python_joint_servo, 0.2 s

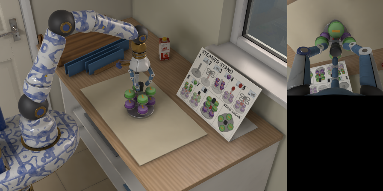R joints -7 24 -15 95 7 61 -49, 529 -33 161, 1 0 -100, 77 64 0, 47, tips 0 -31 146, 27 16 146, -27 16 146. Torso joints 508. Camera -224 -1160 1192, 44 64 -63, 82 -57 0
arm.servo_j([-0.130, 0.418, -0.259, 1.662, 0.119, 1.070, -0.854])
arm.gripper.move(0.047)
arm.move_thumb(0.000, -0.031, 0.146)
arm.move_index(0.027, 0.016, 0.146)
arm.move_middle(-0.027, 0.016, 0.146)
torso.move(0.508)

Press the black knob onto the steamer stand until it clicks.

arm.servo_j([-0.128, 0.412, -0.260, 1.649, 0.117, 1.090, -0.854])
arm.gripper.move(0.048)
arm.move_index(0.028, 0.017, 0.146)
arm.move_middle(-0.028, 0.016, 0.146)
